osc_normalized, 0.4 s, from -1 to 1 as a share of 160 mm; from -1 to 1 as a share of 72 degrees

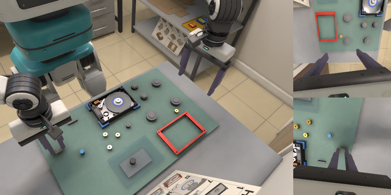R 417 -209 33, 0 0 -100, -5 -100 0, 21. L 548 254 137, 0 0 -100, -100 -7 0, 112. Base. Camera 767 -222 634, -42 46 -78, 66 75 9

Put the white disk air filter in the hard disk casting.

[0.003, 0.038, 0.174, 0.000, 0.000, 0.000, 1.00, 0.000, 0.000, 0.000, 0.000, 0.000, 0.000, -0.74, 0.000, 0.000, 0.000]
